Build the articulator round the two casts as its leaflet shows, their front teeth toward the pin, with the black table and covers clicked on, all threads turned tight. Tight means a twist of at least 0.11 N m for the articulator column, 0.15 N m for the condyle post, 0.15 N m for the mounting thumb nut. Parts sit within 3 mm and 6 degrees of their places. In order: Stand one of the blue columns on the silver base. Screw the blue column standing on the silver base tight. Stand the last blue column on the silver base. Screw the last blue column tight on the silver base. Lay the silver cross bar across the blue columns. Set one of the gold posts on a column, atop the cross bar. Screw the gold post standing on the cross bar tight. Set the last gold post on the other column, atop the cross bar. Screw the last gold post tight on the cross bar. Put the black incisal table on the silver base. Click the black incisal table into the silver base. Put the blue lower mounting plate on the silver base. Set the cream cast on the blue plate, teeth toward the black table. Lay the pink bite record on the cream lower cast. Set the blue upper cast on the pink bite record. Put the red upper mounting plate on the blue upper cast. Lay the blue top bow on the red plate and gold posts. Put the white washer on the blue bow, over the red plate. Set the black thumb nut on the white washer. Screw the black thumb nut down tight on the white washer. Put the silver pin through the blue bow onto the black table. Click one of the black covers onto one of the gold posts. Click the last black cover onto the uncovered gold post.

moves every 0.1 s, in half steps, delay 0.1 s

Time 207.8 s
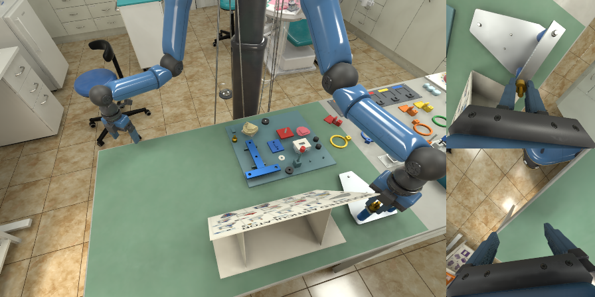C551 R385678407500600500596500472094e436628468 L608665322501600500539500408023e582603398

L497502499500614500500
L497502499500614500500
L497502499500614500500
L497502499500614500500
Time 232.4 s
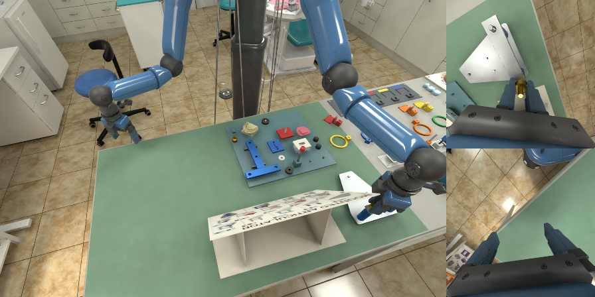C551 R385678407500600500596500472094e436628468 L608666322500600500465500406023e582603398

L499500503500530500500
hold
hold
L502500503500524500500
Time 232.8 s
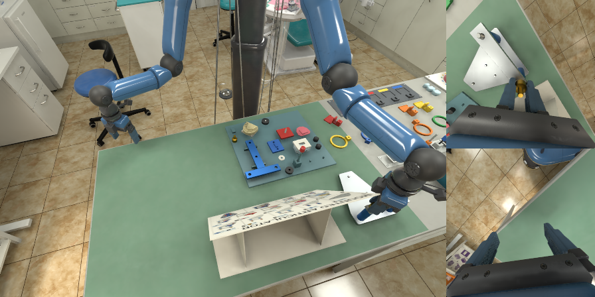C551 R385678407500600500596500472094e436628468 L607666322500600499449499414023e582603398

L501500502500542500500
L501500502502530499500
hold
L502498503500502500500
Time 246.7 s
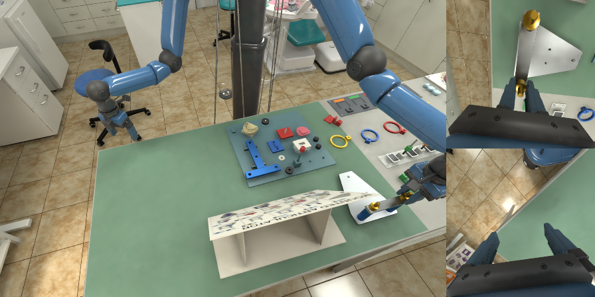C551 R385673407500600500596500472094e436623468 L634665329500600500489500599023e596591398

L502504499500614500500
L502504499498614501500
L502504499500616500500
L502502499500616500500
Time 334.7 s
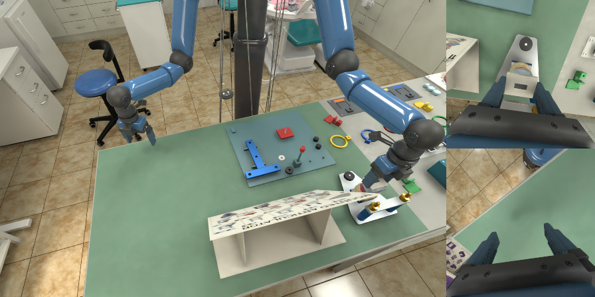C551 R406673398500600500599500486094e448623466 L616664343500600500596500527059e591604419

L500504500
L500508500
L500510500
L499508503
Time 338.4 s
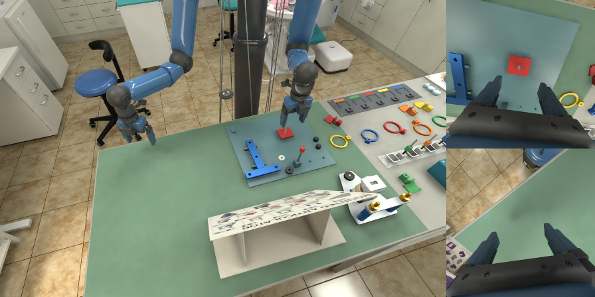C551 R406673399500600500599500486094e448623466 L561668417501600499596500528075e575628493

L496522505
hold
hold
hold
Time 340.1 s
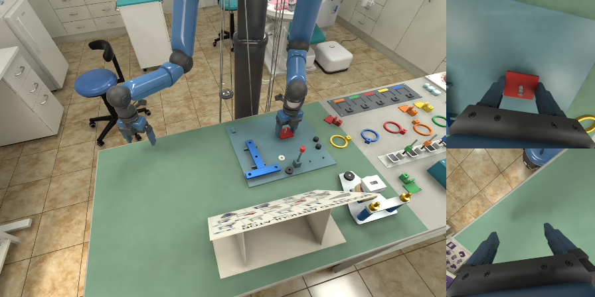C551 R406673398500600500599500486094e448623466 L559687419500600500596500528061e576627497

hold
L500498500500500500493
L500494500500500500504
L500488500
L501474502
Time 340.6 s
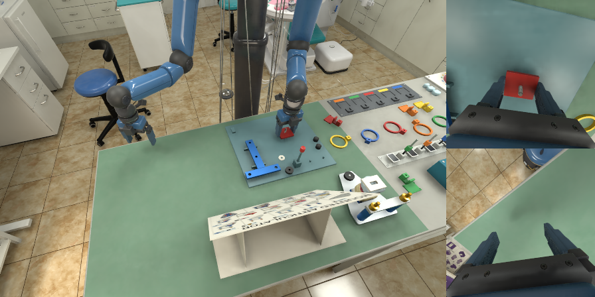C551 R406673398500600500599500486094e448623466 L559685419500600500596500528061e576627497

L501464502
L500476500
L500492500
hold
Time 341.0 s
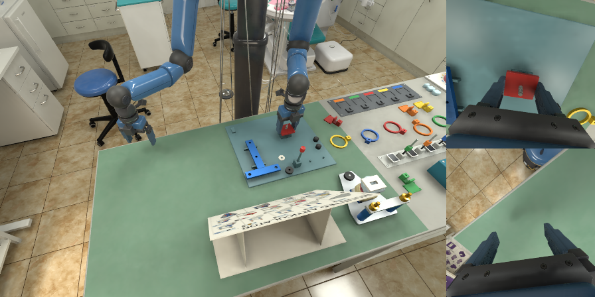C551 R406673398500600500599500486094e448623466 L559681419500600500596500528061e576627497

hold
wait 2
L506492491
L515480480
L535466452
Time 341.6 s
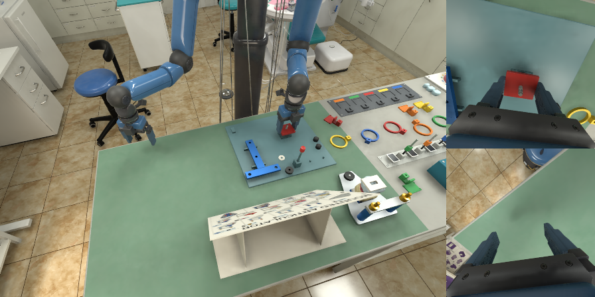C551 R406673399500600500599500486094e448623466 L560680418500600500596500528061e576627496

L554456424
L569452406
L575450397
L577450393
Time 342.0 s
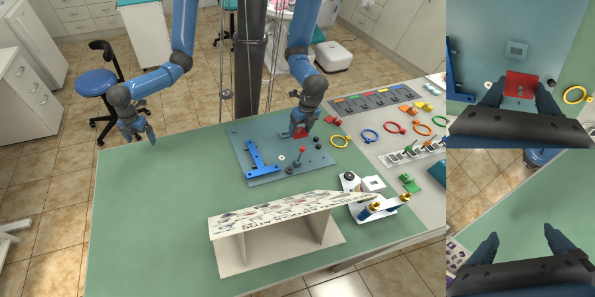C551 R406673399500600500599500486094e448623466 L573670400499600500596501528061e572629475

L578452395
L578460395
L578470395
L578484395499502498500
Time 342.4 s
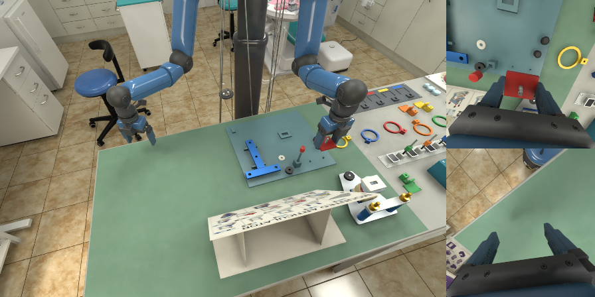C551 R406673398500600500599500486094e448623466 L591661377500600500596500528061e578624449

L577494393
L575498394
L572498401
L559498420
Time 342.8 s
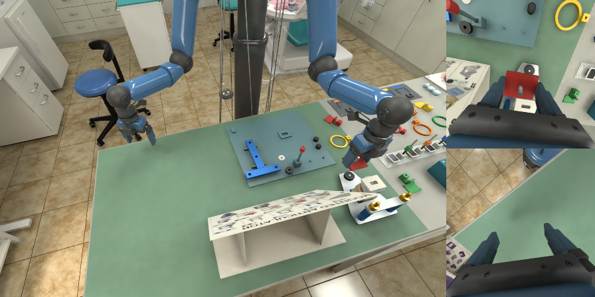C551 R406673398500600500599500486094e448623466 L608659354500600501596500527061e587611427

L542498442
L522504468
L505508489
L499508498
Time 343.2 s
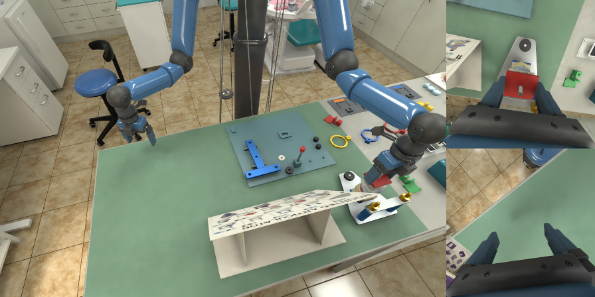C551 R406673398500600500599500486094e448623466 L616660343500600500596500527061e591604419

hold
hold
hold
L500506500
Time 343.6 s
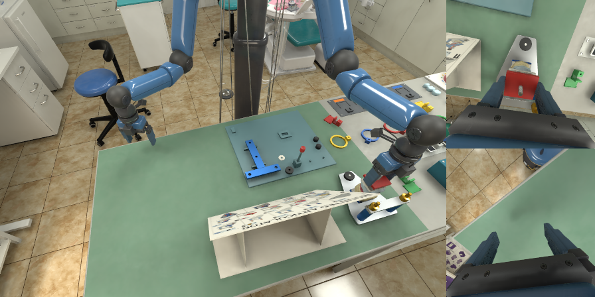C551 R406673398500600500599500486094e448623466 L616661343500600500596500527061e591604419

L500510500
L500508500
L500504500
L500504500
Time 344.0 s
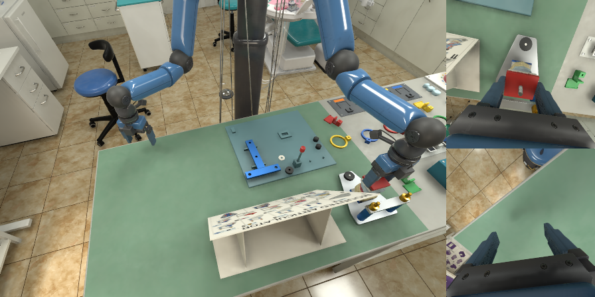C551 R406673398500600500599500486094e448623466 L616663343500600500596500527061e591604419

L498508501
L499508503
L501508502
L500504500
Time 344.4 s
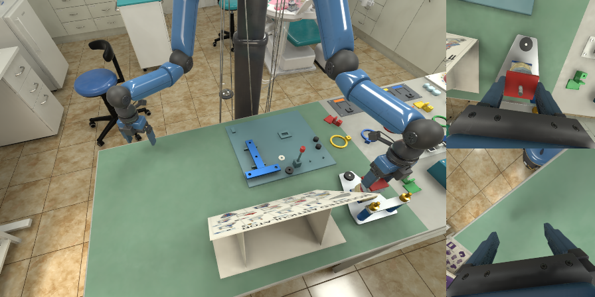C551 R406673398500600500599500486094e448623466 L616664343500600500596500527061e591605419

hold
hold
L500500500500500500510
L500500500500500500509
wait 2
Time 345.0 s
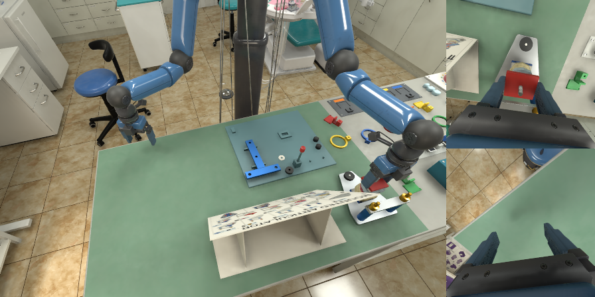C551 R406673398500600500599500486094e448623466 L616665343500600500596500527071e591604419

L500492500
L500480500
L497462502500500500475
L490444502
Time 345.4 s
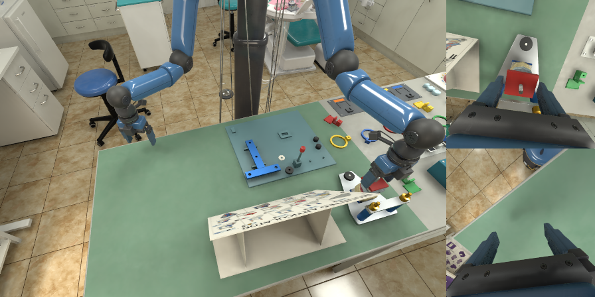C551 R406673398500600500599500486094e448623466 L616662343500600500596500527063e591605419

L466448504
L434472507
L406492512
L389498516
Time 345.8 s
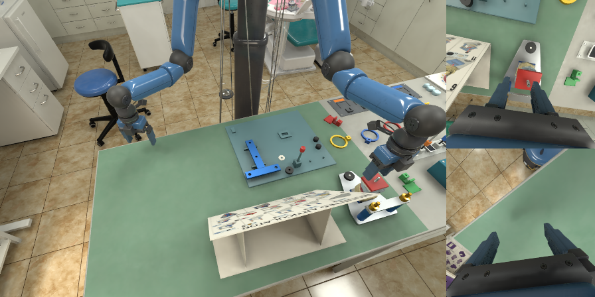C551 R406673398500600500599500486094e448623466 L605653344500600500596500527045e585608422

L382500523
L381500529
L386500535501498502500
L389500540
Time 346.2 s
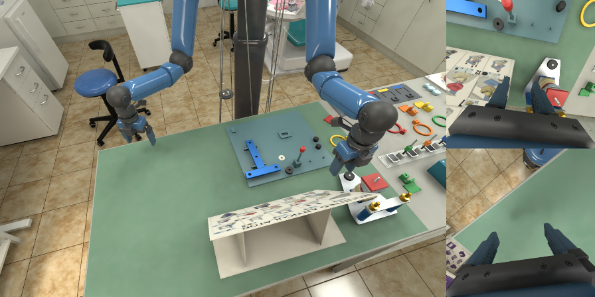C551 R406673398500600500599500486094e448623466 L582653348501600500596499527045e576612426

L392502544
L393502550
L395514556
L397536562
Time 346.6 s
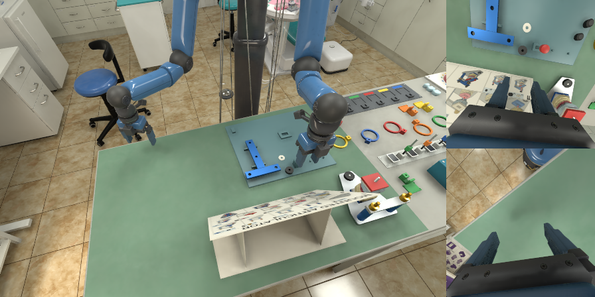C551 R406673398500600500599500486094e448623466 L555653359500600500596500528045e565619437

L400556567
L404570569
L420576563
L442576550
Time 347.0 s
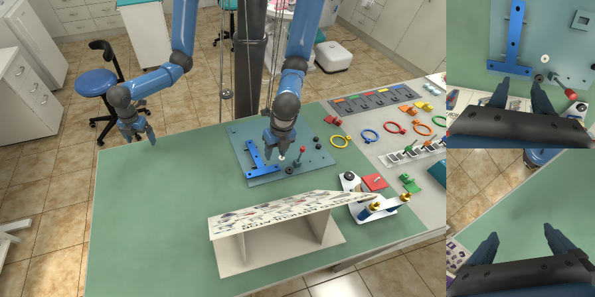C551 R406673398500600500599500486094e448623466 L535665372501600500596499528045e561622446

L466562528
L486540512
L497520502
L500508500
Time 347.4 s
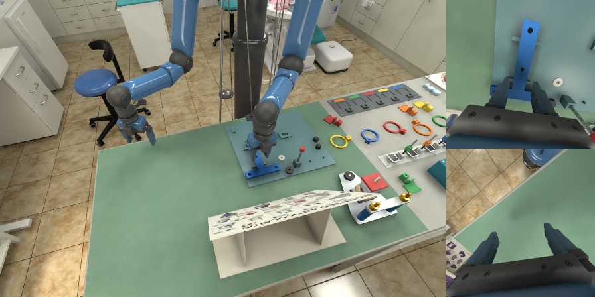C551 R406673398500600500599500486094e448623466 L526678380500600500596500528045e560624452

hold
hold
L500520500
L500540500
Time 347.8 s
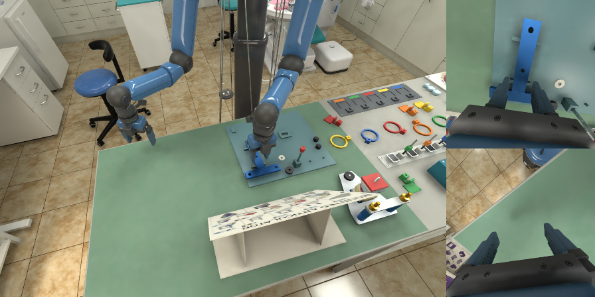C551 R406673398500600500599500486094e448623466 L526679379500600500596500528045e560624452

L500534500
L500516500
hold
hold
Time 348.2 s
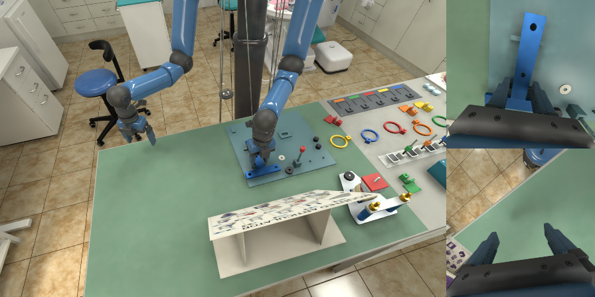C551 R406673398500600500599500486094e448623466 L526686379500600500596500528045e560624452

L500500500497500499477
L500500500
L501500502500500500500
hold
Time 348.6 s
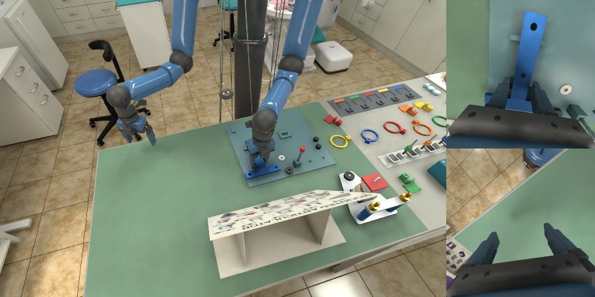C551 R406673399500600500599500486094e448623466 L526686379500600499596500528037e560624452

L500500500
hold
L500498500
L500494500
L500488500
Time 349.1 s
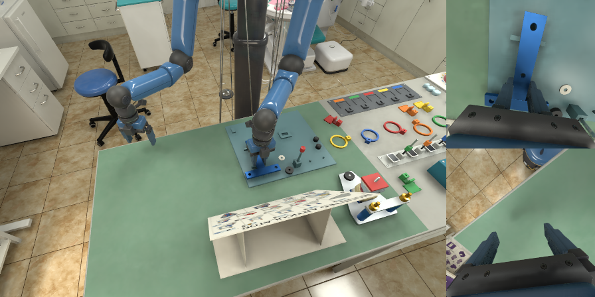C551 R406673398500600500599500486094e448623466 L526685379500600500596500528031e560624452

L500472500
L500462500
L501472502
hold
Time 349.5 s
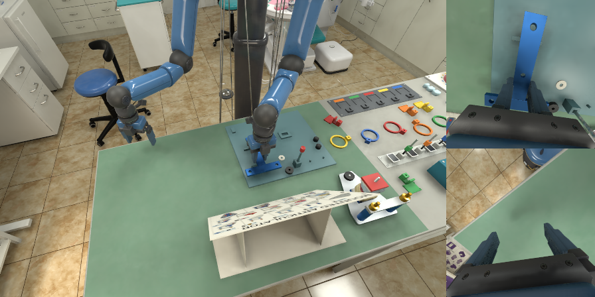C551 R406673398500600500599500486094e448623466 L526680380500600499596500528031e560624452

L500498500
hold
L500494500
L500482500
L500464500
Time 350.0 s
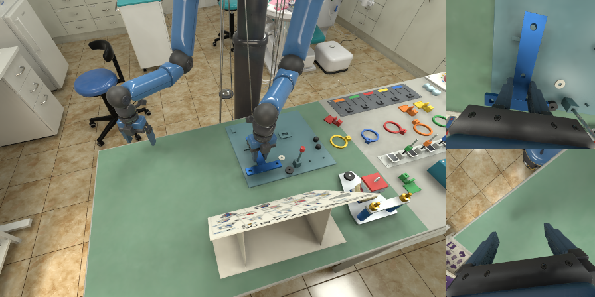C551 R406673398500600500599500486094e448623466 L526679379500600500596500528031e560624452

L499436498
L500414490
L506404457
L513402420
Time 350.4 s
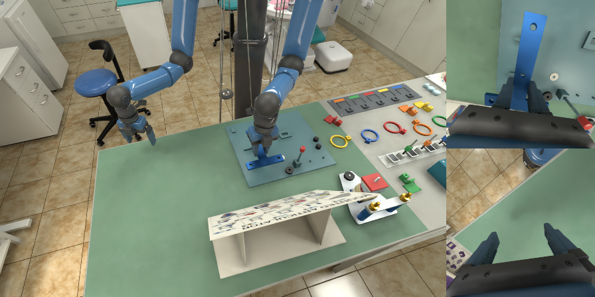C551 R406673399500600500599500486094e448623466 L526664377500600499596500528031e558622447

L524404384
L534404360
L542402361
L551402377
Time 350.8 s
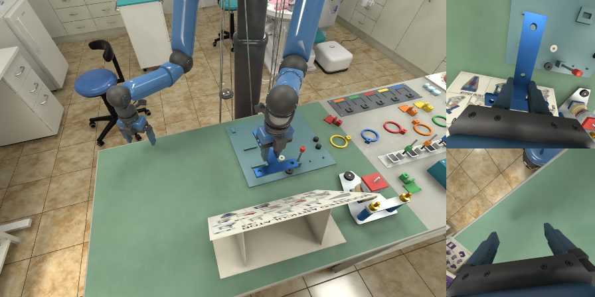C551 R406673398500600500599500486094e448623466 L533642351500600500596500528031e555606420

L561402395
L567408410
L572438425
L580468440
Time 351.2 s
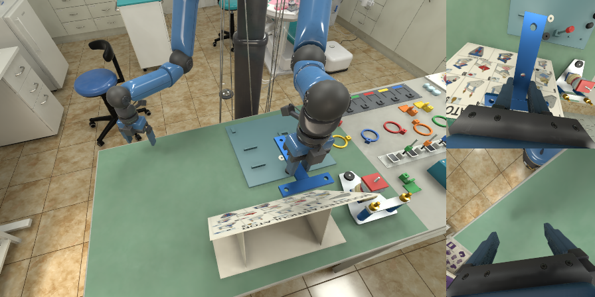C551 R406673398500600500599500486094e448623466 L547623328500600500596500528031e560586402

L588488456500502500500
L596496470
L603500487
L610498501
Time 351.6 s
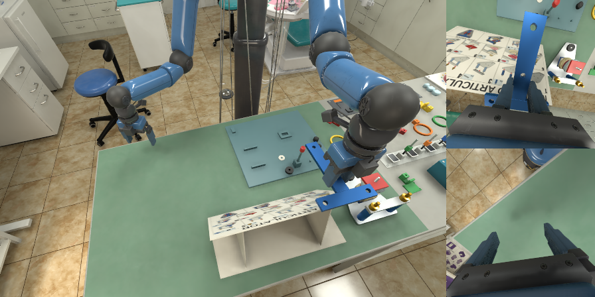C551 R406673398500600500599500486094e448623466 L567621319500600501596500527031e571579397

L619498520
L624498535
L630508551
L632520560
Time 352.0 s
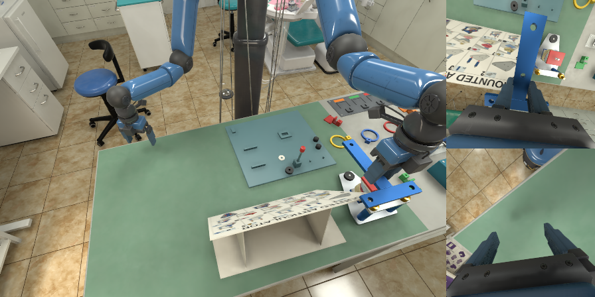C551 R406673398500600500599500486094e448623466 L594621325500600500596500527031e585586402

L613546558
L587570549
L548582530
L515582511
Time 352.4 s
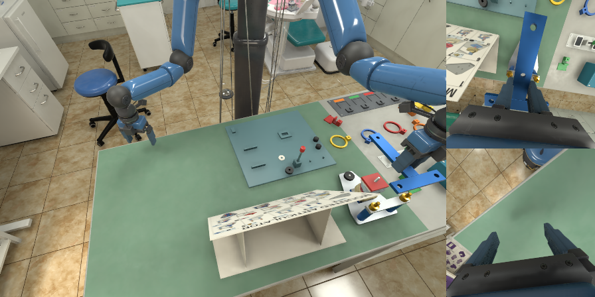C551 R406673398500600500599500486094e448623466 L615631336499600500596501527031e593593409

L499582503499502498500
L497578499
L497556499
L500530500
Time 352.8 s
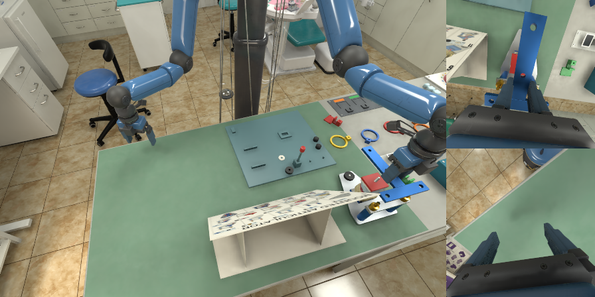C551 R406673398500600500599500486094e448623466 L617651337500600500597500526031e593598413

L501512502
hold
hold
hold
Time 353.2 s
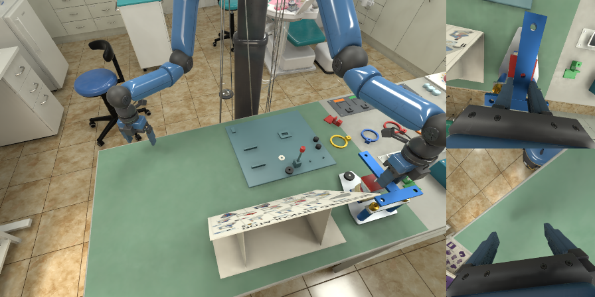C551 R406673398500600500599500486094e448623466 L618654337500600500597500526031e593598414

hold
hold
L498502501
L498506501
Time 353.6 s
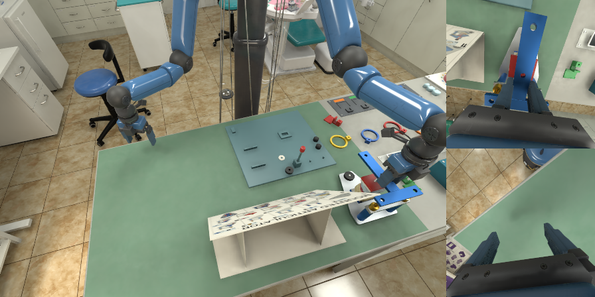C551 R406673398500600500599500486094e448623466 L618654337500600500597500526031e593598414

L498506501
L500504500
L500504500
L500506500
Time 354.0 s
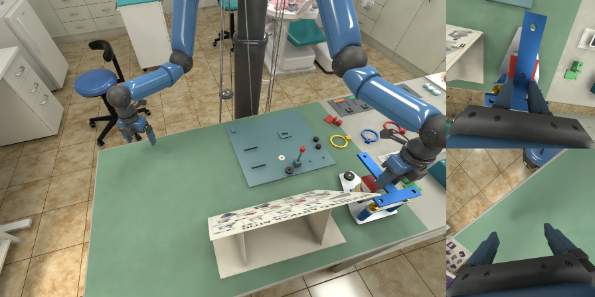C551 R406673398500600500599500486094e448623466 L617656337500600500597500526031e593598414

L500508500
L500506500
L499502503
hold
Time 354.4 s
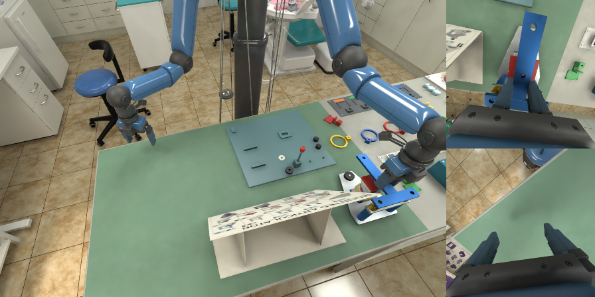C551 R406673398500600500599500486094e448623466 L617658337500600500597500526031e593598413

L500500500
hold
L500498500
L500504500
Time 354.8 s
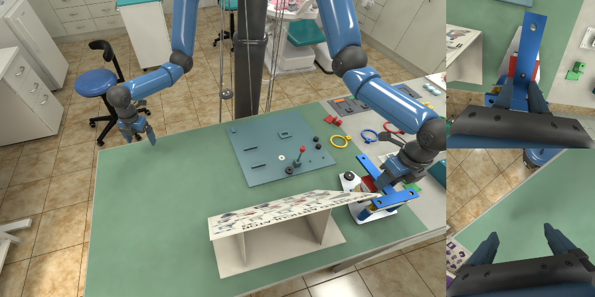C551 R406673398500600500599500486094e448623466 L617658337500600500597500526031e593598414

L500510500
L498512501
L499512503
L501512502
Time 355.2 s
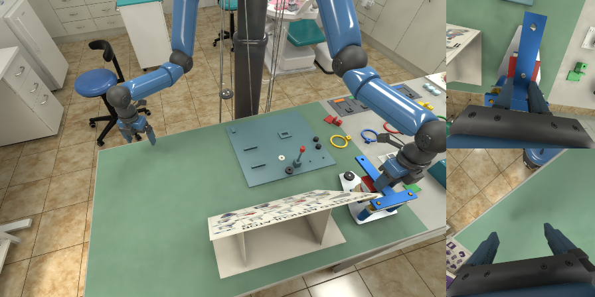C551 R406673398500600500599500486094e448623466 L617660337500600500597500526031e593598413

L500506500
hold
hold
hold
L500500500500500500510
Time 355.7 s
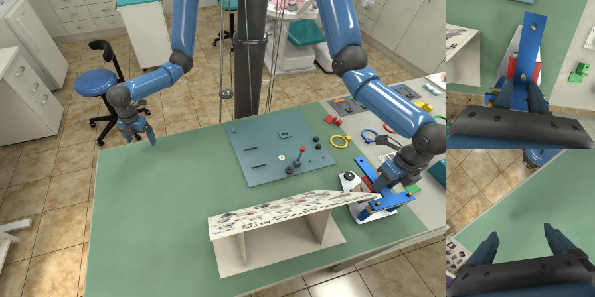C551 R406673398500600500599500486094e448623466 L617662337500600499597500526031e593598414

L500500500500500500509
hold
hold
L500498500
L501484502
